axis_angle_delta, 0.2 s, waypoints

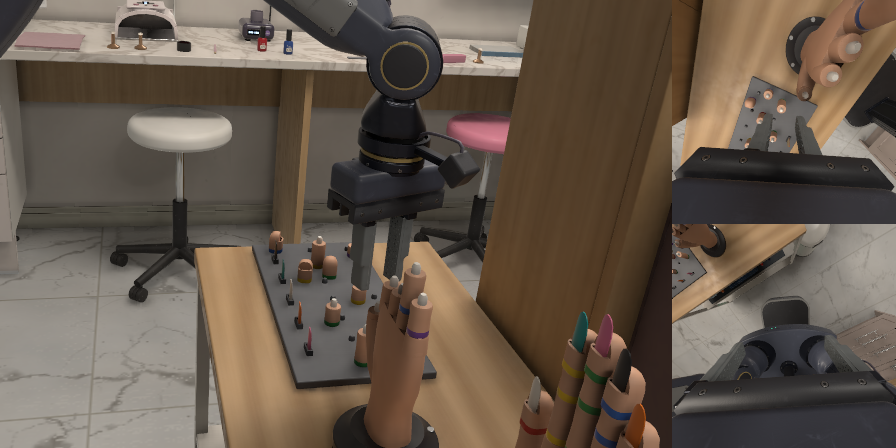R 287 -2 443, 0 0 -100, 0 -100 0, 110. L 504 362 131, 0 0 -100, -72 -69 0, 31. Camera 552 -333 493, -12 90 -41, 98 18 9

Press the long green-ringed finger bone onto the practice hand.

right position: 0.0 0.0 0.0; rotation: 0.40 -0.92 0.05 0.1
left position: -0.4 1.1 -3.6; rotation: -0.01 0.01 1.00 4.5
